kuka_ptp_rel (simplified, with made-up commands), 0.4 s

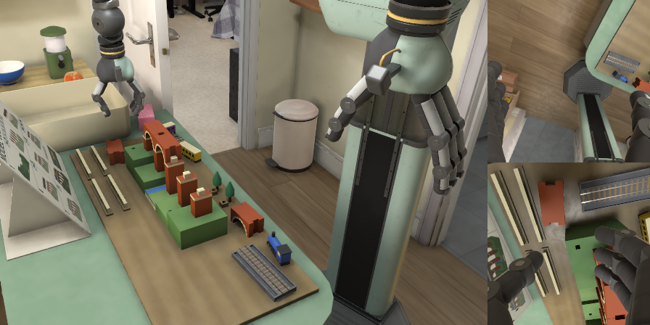R joints 98 86 -119 99 -69 -2 -51, 384 -547 177, -1 1 -100, -89 45 1, 54, tips 0 -36 144, 23 35 147, 0 35 147, -23 35 147. L joints 133 32 -131 94 -73 34 -126, 562 252 445, 0 0 -100, 0 -100 0, 126, tips 0 76 145, 23 -74 147, 0 -74 147, -23 -74 147. Torso joints 884. Base. Camera 1055 432 729, -66 -54 -53, -65 76 2

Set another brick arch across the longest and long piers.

R: PTP_REL {A1 -9.83, A2 -5.82, A3 -3.40, A4 -12.11, A5 13.58, A6 4.48, A7 -2.91}
R: GRIP(54.5)
L: PTP_REL {A1 0.07, A2 0.10, A3 0.03, A4 0.19, A5 -0.01, A6 -0.06, A7 0.09}
